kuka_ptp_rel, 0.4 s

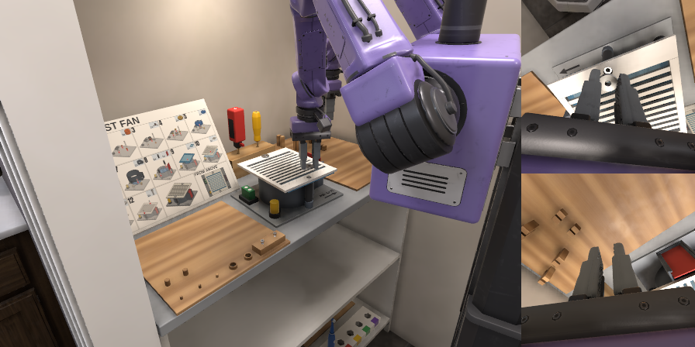R joints 151 -9 -25 117 42 -50 -74, 432 -361 174, 1 0 -100, -73 69 -1, 16. L joints 146 -14 47 110 -13 -47 25, 347 -53 141, 0 0 -100, 80 60 0, 21. Torso joints 804. Base. Camera -16 702 522, 51 -74 -44, -84 -55 -5

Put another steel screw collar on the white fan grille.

L: PTP_REL {A1 -1.04, A2 -1.20, A3 -0.72, A4 -0.21, A5 -0.75, A6 1.69, A7 -0.22}
L: GRIP(0.0)
